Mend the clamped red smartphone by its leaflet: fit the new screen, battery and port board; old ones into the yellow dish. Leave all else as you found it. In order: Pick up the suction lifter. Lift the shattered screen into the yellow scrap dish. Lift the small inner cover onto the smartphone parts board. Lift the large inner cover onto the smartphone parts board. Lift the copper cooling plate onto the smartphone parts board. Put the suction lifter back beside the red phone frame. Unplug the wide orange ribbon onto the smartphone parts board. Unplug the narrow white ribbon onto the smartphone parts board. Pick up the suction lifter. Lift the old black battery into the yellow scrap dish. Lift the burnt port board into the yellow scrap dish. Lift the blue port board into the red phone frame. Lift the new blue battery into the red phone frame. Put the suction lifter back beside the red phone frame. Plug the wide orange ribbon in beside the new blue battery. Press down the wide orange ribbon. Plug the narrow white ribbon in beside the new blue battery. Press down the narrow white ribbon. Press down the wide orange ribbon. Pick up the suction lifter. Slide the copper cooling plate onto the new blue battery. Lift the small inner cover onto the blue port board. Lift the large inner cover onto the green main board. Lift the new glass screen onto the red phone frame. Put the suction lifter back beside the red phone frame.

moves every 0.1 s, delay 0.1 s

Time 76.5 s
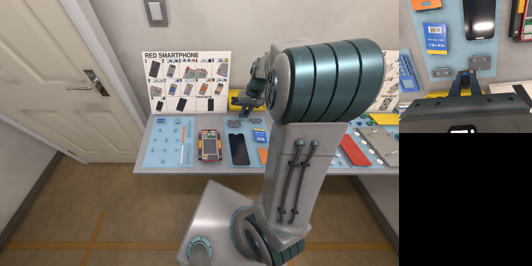C555 R558625368500600500400500501019e536528289 E526555

R523500552500500500500
R520500551
R518501547
R515503542
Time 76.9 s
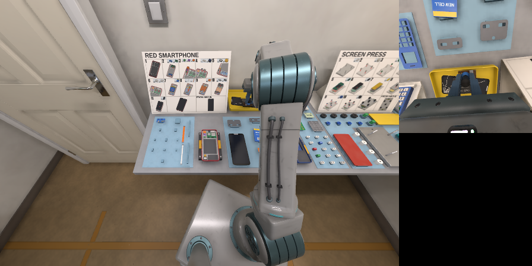C555 R568625390500600499400500501019e538541308 E526555

R510506533
R507510523
R504510512
R502509505
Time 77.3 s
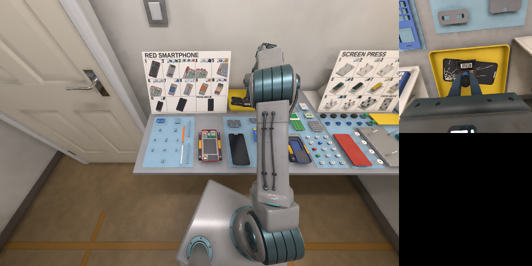C555 R572628402500600500400500501019e543552320 E526555

R500505501
hold
hold
hold
R500504500
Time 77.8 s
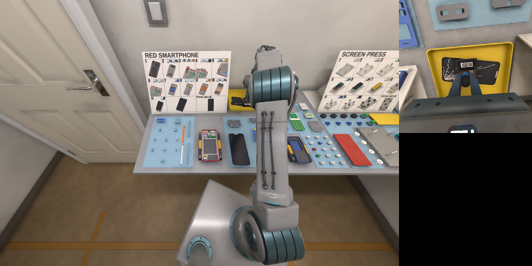C555 R572630403500600500400500501019e544554321 E526555

R500508500
R501511500
R501510500
R500509499
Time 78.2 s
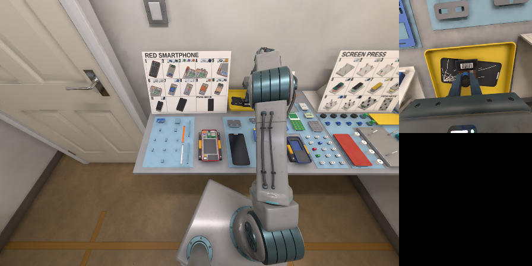C555 R572633403500600500400500501019e544554322 E526555

R500507499
R500506500
R500505500500500499500
R500505500500500495500
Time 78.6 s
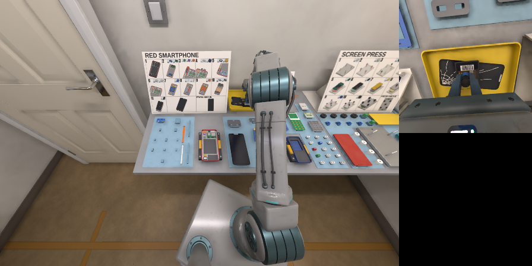C555 R572635403500600500400500501019e544555322 E526555

R499505500500500492500
R499505500500500490500
R499504500499500489500e479505501
R499505500499500489500
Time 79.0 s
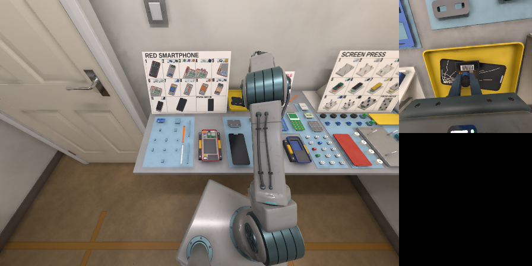C555 R572635403510600501400510501019e539555322 E526555

R499504500499500490500
R500501500500500493500
R500498500500500499500
R501495500500500508500
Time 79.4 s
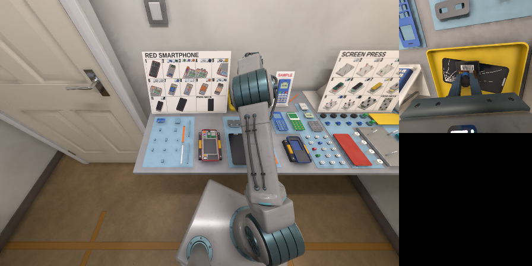C555 R572635403523597500403523501019e532556321 E526555

R502491500500500514500
R502493500500500511500
R500497500
hold
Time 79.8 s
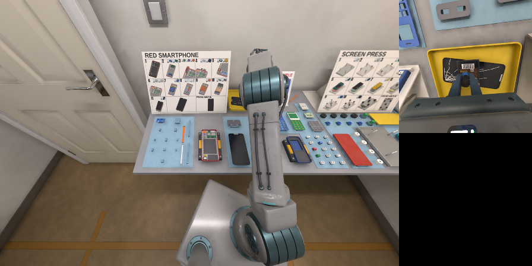C555 R572632403510600500400510501019e539554321 E526555

hold
R500500500
R500500500
R500497499
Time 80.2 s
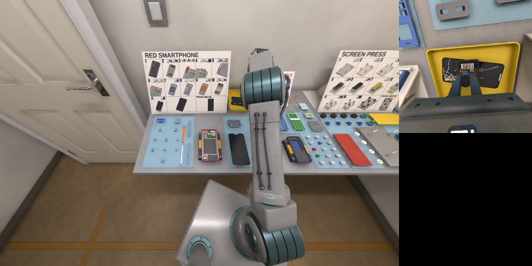C555 R572632403509600500400509501019e539554321 E526555

R500491498
R497486490
R493484476
R487486461500500501500
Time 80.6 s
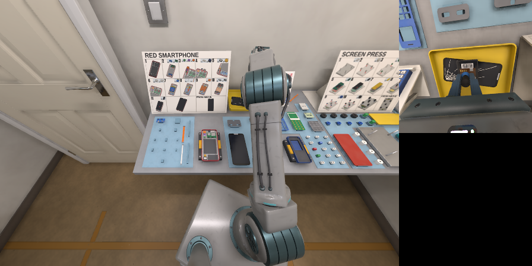C555 R571629401509600500400509501019e539552319 E526555

R482491451
R480496447e487466457
R477499447499500501500e489470456
R475499448e493473456
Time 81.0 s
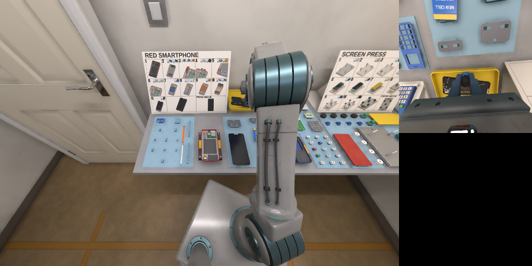C555 R564625383508600501400508501019e534538303 E526555

R473500450499500501500e497475456
R470500451e500478456
R467500453500500501500e503481457
R463499456
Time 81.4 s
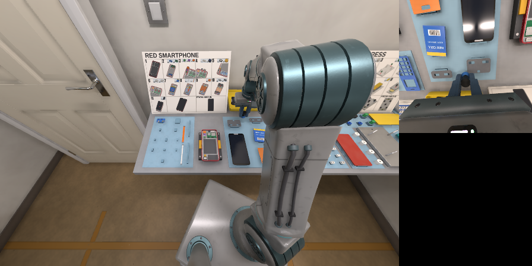C555 R553625362507600501400507501019e532527284 E526555

R460499459499500502500
R456500464
R452500469
R448500476500500501500
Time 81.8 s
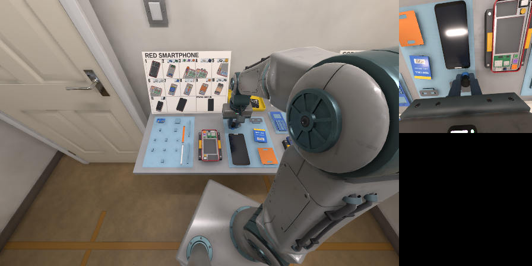C555 R536625344505600501400505501019e535521269 E526555

R446500484
R444500492
R442500499500500502500
R443500505
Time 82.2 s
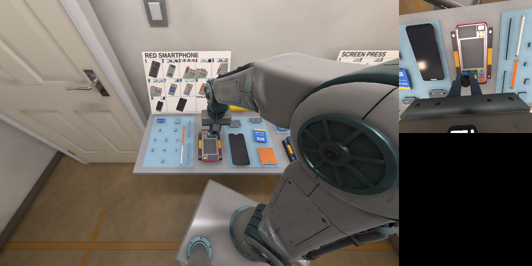C555 R513625337505600501400505501019e532521265 E526555

R444500511
R445500517500500501500e464514516
R446500521500500502500
R448500524
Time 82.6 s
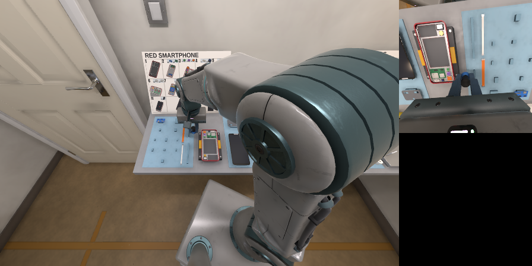C555 R490625342503600501400503501019e520525271 E526555

R450500527500500502500
R451501530
R453501532
R457502531
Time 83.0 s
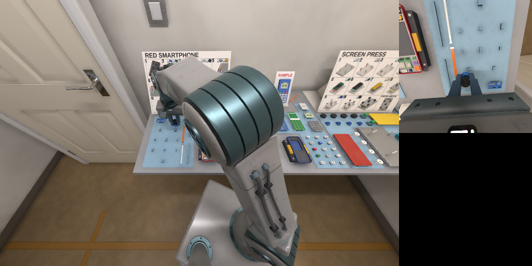C555 R469625353501600500400501501019e506534281 E526555

R462504529501500502500
R470508524
R478512518e483523516
R487513511e488517510
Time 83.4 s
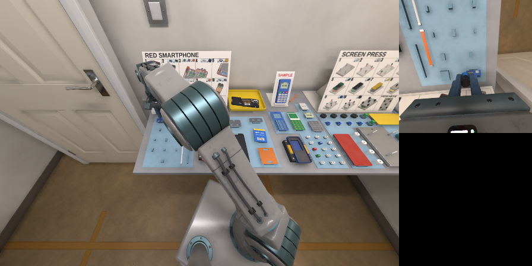C555 R452627365500600501400500501019e496546291 E526555

R495510505e494508505
R500506501e498502501
R501503500
hold
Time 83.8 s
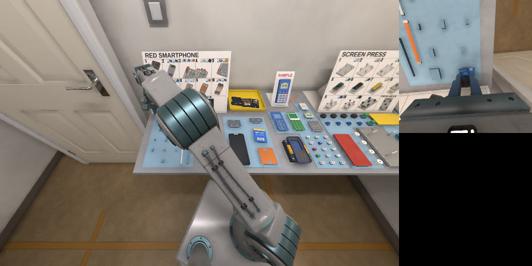C555 R449631368500600501400500501019e493551294 E526555

hold
hold
R500504500
R500508500
R500509500
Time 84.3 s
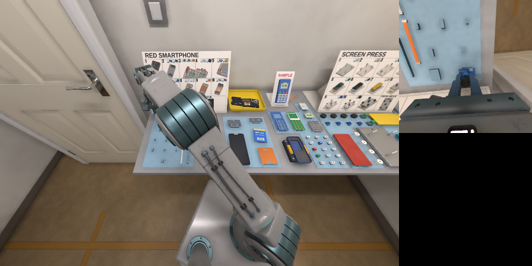C555 R449632368500600501400500501019e493551294 E526555

R500506500
R501504500
R501504500
hold
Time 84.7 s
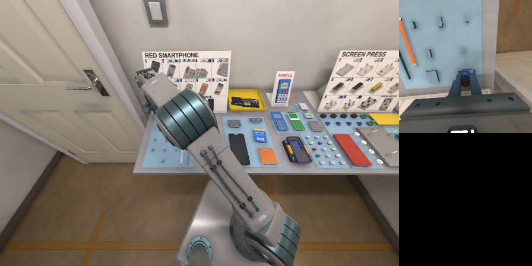C555 R449635368500600501400500501019e492552295 E526555

hold
R500501500
R500499500
R500497500
R501495499
R502489499
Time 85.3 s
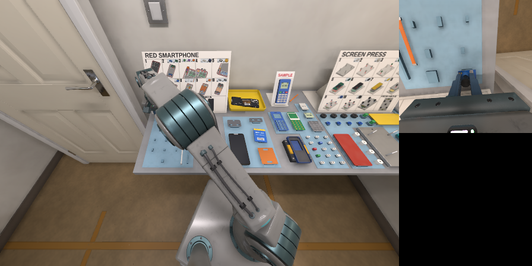C555 R449635368500600501400500501019e492552295 E526555

R504483497
R514479488
R526478478
R537483469
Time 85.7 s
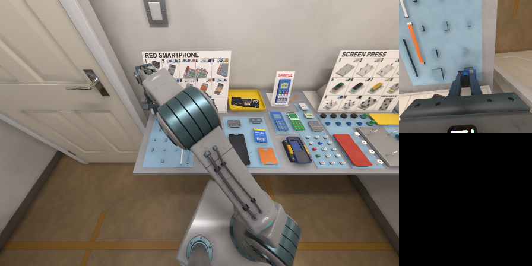C555 R452629366500600501400500501019e495547292 E526555

R543492464
R545498462
R546499463
R545499463
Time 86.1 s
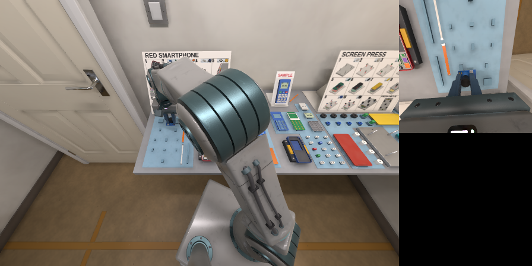C555 R468625352499600502400499501019e508533279 E526555

R545500463
R545500462
R545500462499501499500
R545499463
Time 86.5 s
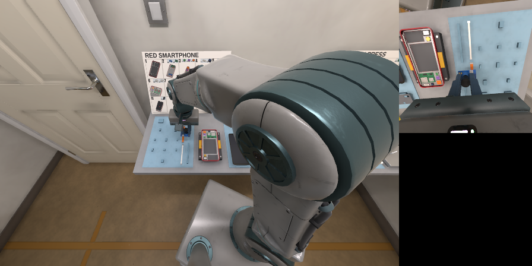C555 R487625336499600502400499501019e523523267 E526555

R544499464
R541499467
R536500471
R529501477
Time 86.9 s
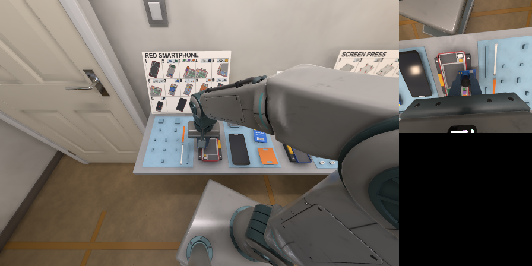C555 R505625321500600501400500502019e541518256 E526555

R522503482
R513505489
R506506495
R502504499
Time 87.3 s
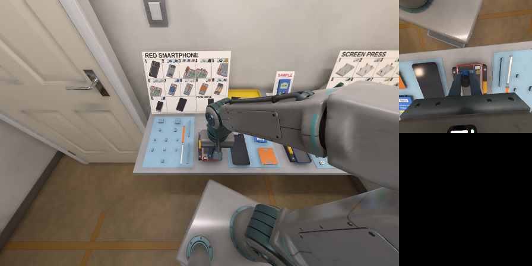C555 R514626313500600501400500502019e550518249 E526555

hold
hold
hold
R499506500
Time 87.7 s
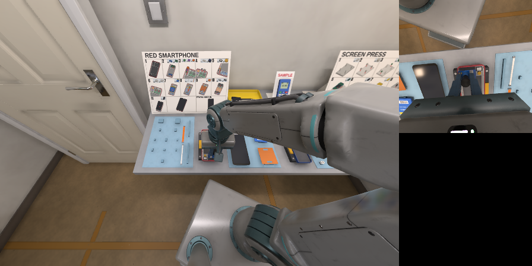C555 R515627312500600501400500502019e550518249 E526555

R499511500
R500512501
R500509501
R500505500
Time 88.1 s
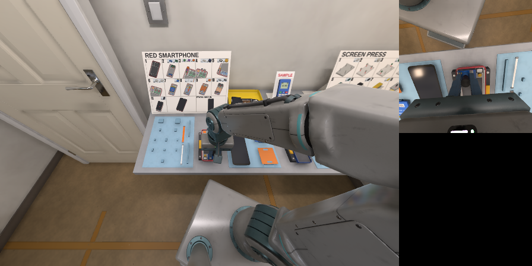C555 R515631313500600501400500502019e548518251 E526555

R500503499
R500502499
R500502500
R501501499
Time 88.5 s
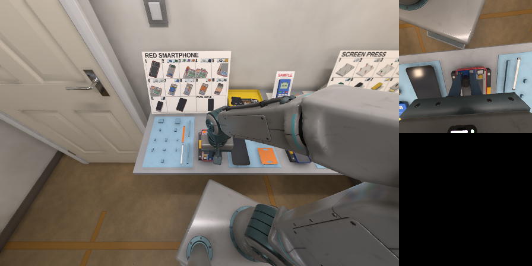C555 R514632312500600501400500502019e547518252 E526555

R502502499
R501503500
R500505500
R500505501
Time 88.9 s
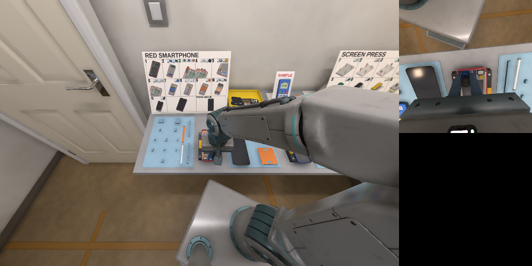C555 R515633312500600501400500502019e547518252 E526555

hold
hold
R500505501500500496500
R499505501500500491500
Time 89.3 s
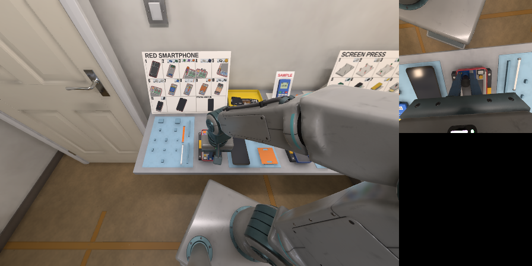C555 R515633313500600501400500502019e546518252 E526555

R499505501500500489500
R499505500500500489500
R499505500500500489500
R499504500500500490500
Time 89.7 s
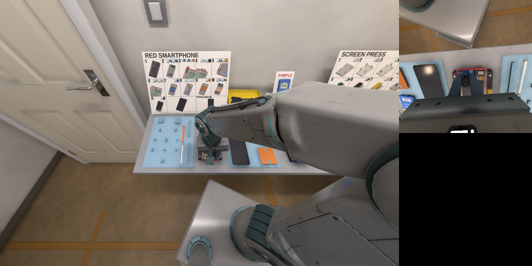C555 R514632313515599501401515502019e542518255 E526555

R500501500500500494500
R501498500500500499500
R502494500500500508500
R502491500500500514500
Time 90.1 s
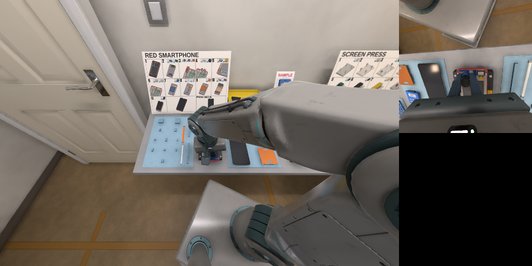C555 R514632312521598500402521502019e540518256 E526555

R502493500500500511500
hold
hold
hold
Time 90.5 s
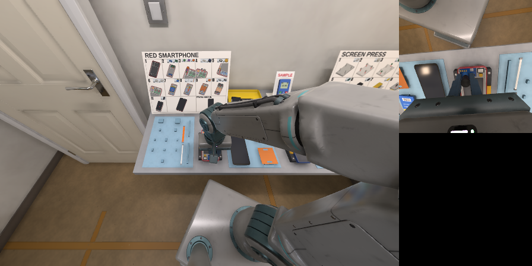C555 R515629312509600501400509502019e546518252 E526555

hold
hold
R503495501
R507491503
R518490509500500501500
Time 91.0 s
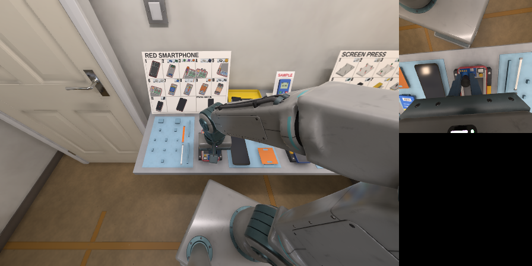C555 R515629312509600501400509502019e547518252 E526555

R530493516e512500498
R541496521500500502500
R546498523
R549499525500500502500
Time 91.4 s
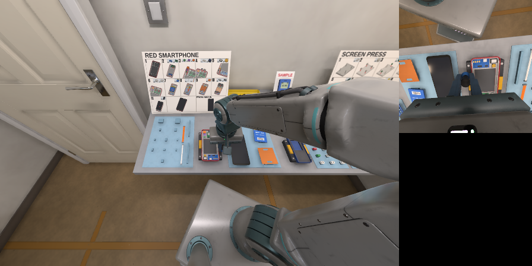C555 R526626318507600500400507501019e551518251 E526555

R549500525
R550501525500500502500
R549501525
R548500525500500502500
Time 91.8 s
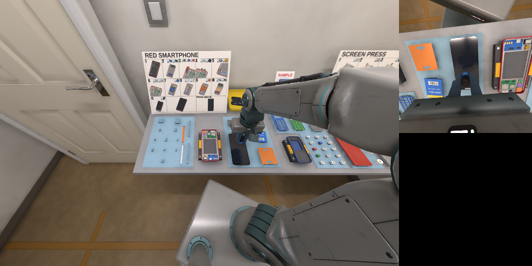C555 R547625328504600500400504501019e548518255 E526555

R547500525
R543501522501499501500
R537504519501499501500
R527508514
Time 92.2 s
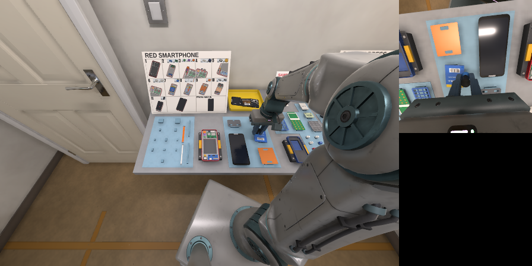C555 R567626338501600500400501501019e541520268 E526555

R518513509e492508525
R508512504500500500500
R502509501
R500505500
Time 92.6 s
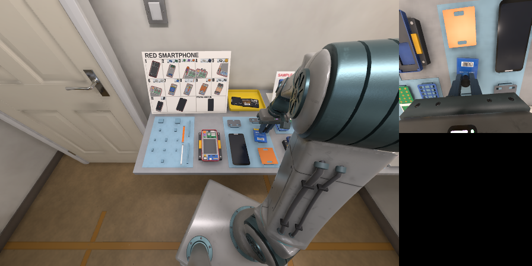C555 R575630342501600500400501501019e538523278 E526555

hold
hold
hold
R498500499500504500500
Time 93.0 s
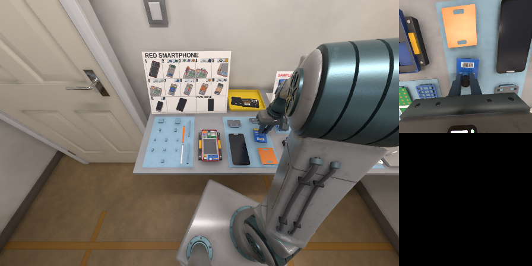C555 R575631342501600500400501501019e538524279 E526555

R496502499500508500500
R497505499500509500500
R499508500500508500500
R500507500500505500500
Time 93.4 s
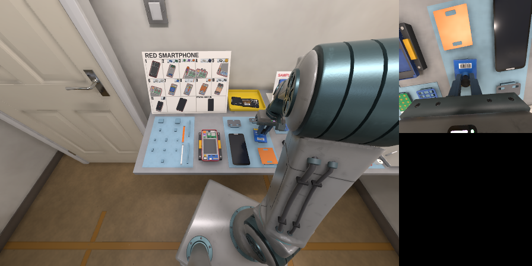C555 R574633342501600500401501511019e537524279 E526555

R499505500
R499504500
R500504500
R501503500
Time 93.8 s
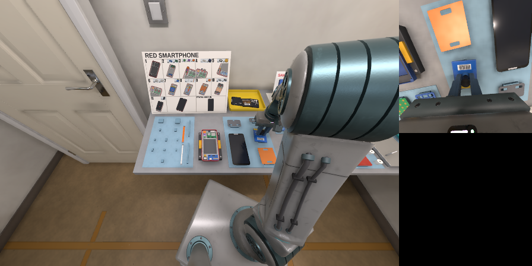C555 R574635342501600500401501514019e537525281 E526555

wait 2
R501501500
R501499500
R501498500
R500496499
R499491499
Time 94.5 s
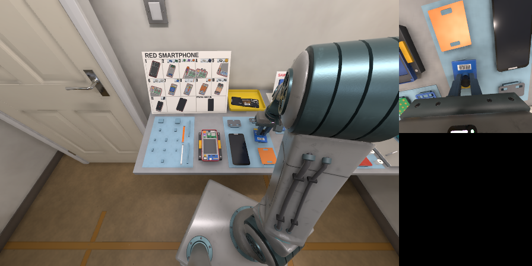C555 R574634342501600500401501514019e537525281 E526555

R497485499
R486480496500499500500
R473479493500498500500
R460484489500497500500
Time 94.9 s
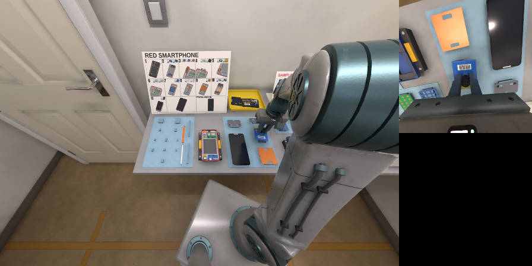C555 R572629341501600500401501514019e538523275 E526555

R452492487500497500500
R449497486500497500500
R448499486500497501500
R448500486500497501500
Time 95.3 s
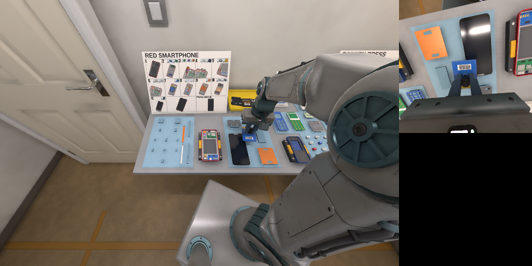C555 R553625337501600501400501509019e542519262 E526555

R448500486500497500500
R449500486500497500500
R451500487500497501500
R456499489499497501500
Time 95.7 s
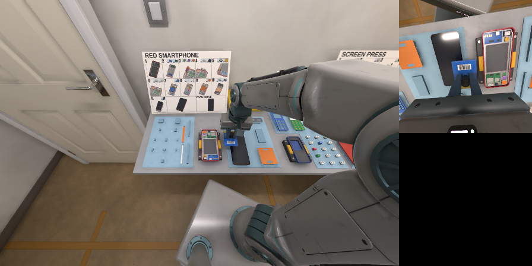C555 R531625331501600501400501505019e543518257 E526555

R462500490
R469501492500499500500
R477502494
R486503496500499501500
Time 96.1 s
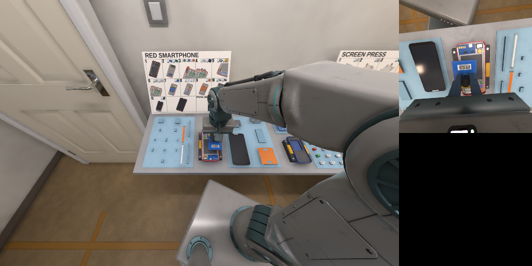C555 R515625327501600501400501502019e541519257 E526555

R494505499
hold
R500501500
hold
